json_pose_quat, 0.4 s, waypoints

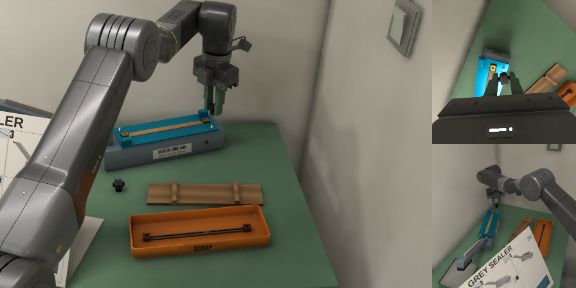R 822 19 123, -1 0 -100, -40 -92 0, 24. Base. Camera -238 -389 780, 78 29 -56, 38 -92 5
{"arm": {"position": [0.822, 0.019, 0.123], "rotation": [0.000, -0.979, 0.205, 0.004], "gripper": 0.024}, "base": [0.000, 0.000, 0.000]}

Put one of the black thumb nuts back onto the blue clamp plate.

{"arm": {"position": [0.822, 0.018, 0.118], "rotation": [0.001, -0.979, 0.205, 0.001], "gripper": 0.000}}
